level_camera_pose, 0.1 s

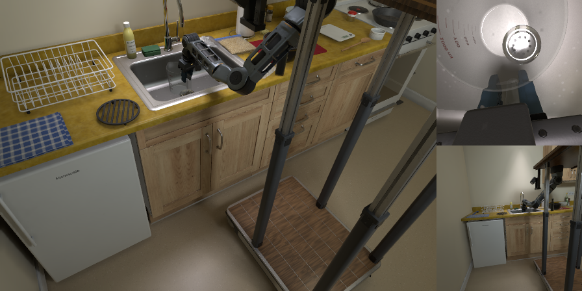R -135 853 1399, -14 98 14, 70 0 71, 26. Camera 1723, 3 69 72, 100 -4 0
R466713600486598514570500571026

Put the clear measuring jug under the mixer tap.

R469714610485598514568500573001
